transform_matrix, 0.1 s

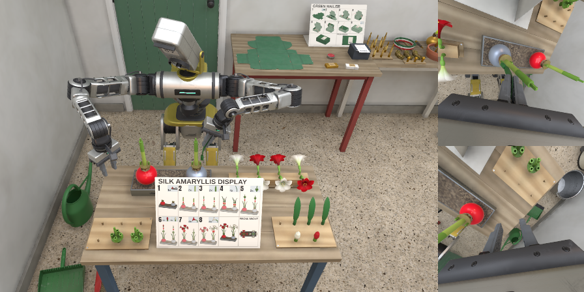R 495 -289 259, 0 0 -100, 80 -60 0, 36. L 353 89 274, 0 -44 -90, 1 -90 44, 4. Base. Camera 1415 104 1254, -73 3 -68, 1 100 3
right matrix: 0.598 0.801 0.004 0.495 0.801 -0.598 0.001 -0.289 0.003 0.003 -1.000 0.259; gripper: 0.036
left matrix: 1.000 0.015 0.004 0.353 0.015 -0.898 -0.440 0.089 -0.003 0.440 -0.898 0.274; gripper: 0.004
base: 0.000 0.000 0.000

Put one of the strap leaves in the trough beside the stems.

right matrix: 0.598 0.801 0.004 0.495 0.801 -0.598 0.001 -0.289 0.003 0.002 -1.000 0.259
left matrix: 1.000 0.014 0.005 0.353 0.015 -0.898 -0.440 0.080 -0.002 0.440 -0.898 0.267; gripper: 0.000
